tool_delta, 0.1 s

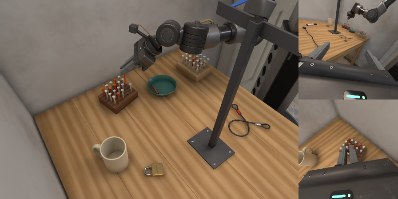R -106 515 606, -75 65 -4, -6 0 100, 9. L 716 559 359, -95 7 32, 31 -4 95, 110. Camera 683, -2 75 66, 100 3 0

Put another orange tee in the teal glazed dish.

R494501495500501491491 L500500500
